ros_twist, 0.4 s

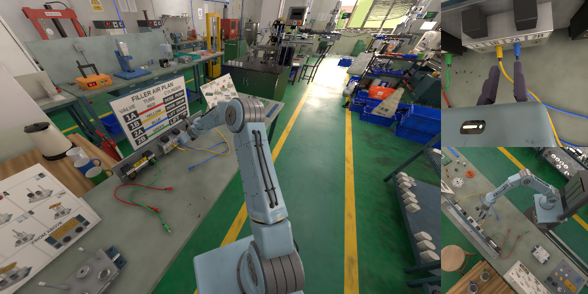R 737 151 116, 54 52 -66, 69 -73 -1, 26. Camera 20 159 641, 71 -23 -66, -31 -95 0

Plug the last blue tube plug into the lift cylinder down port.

twist: {linear: {x: -0.125, y: -0.022, z: -0.005}, angular: {x: 0.06, y: -0.03, z: 0.99}}
gripper: {position: 0.026}
